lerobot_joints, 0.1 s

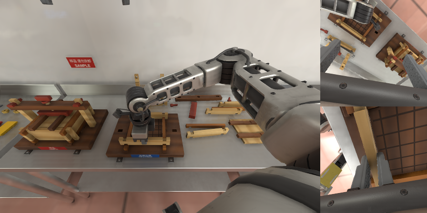R joints 90 31 -104 113 -95 77 18, 369 -83 83, 0 0 -100, 91 -42 0, 13. L joints 152 -14 -136 43 -11 108 -138, 402 -38 504, 0 0 -100, 0 100 0, 110. Torso joints 409. Base. Head -25 42. Camera 116 -35 489, 67 -32 -67, -42 -91 0
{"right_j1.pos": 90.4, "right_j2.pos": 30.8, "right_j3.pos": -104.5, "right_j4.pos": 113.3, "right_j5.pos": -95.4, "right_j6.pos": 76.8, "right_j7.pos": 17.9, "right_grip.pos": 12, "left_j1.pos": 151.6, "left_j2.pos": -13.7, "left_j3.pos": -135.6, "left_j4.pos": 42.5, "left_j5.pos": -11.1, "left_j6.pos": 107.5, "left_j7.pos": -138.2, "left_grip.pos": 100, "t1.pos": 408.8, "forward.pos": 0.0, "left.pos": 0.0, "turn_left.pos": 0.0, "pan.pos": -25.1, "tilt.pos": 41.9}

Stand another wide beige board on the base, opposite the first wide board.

{"right_j1.pos": 89.7, "right_j2.pos": 30.6, "right_j3.pos": -104.9, "right_j4.pos": 112.9, "right_j5.pos": -96.2, "right_j6.pos": 76.3, "right_j7.pos": 17.9, "right_grip.pos": 0, "left_j1.pos": 151.6, "left_j2.pos": -13.7, "left_j3.pos": -135.6, "left_j4.pos": 42.5, "left_j5.pos": -11.1, "left_j6.pos": 107.5, "left_j7.pos": -138.2, "left_grip.pos": 100, "t1.pos": 408.8, "forward.pos": 0.0, "left.pos": -0.1, "turn_left.pos": 0.0, "pan.pos": -25.1, "tilt.pos": 41.9}
